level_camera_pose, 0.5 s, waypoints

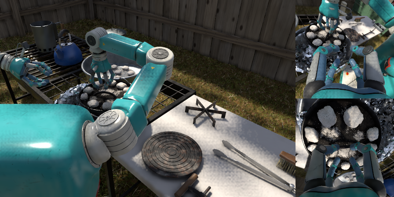R -197 543 906, 1 100 1, -53 0 85, 40, tips 0 -26 123, 27 0 123, 0 27 123, -27 0 123. L -395 455 810, 90 43 -1, 38 -82 -43, 39, tips 0 27 123, 26 0 123, 0 -26 123, -26 0 123. Camera 754, 0 56 83, 100 0 0
R451636477501600501447500585040t500500500i500500500m500500500r500500500 L401614453590543499538418457039t500500500i500500500m500500500r500500500

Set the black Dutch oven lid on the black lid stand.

R451650477501600501447500585040 L401614453590543499538418457040
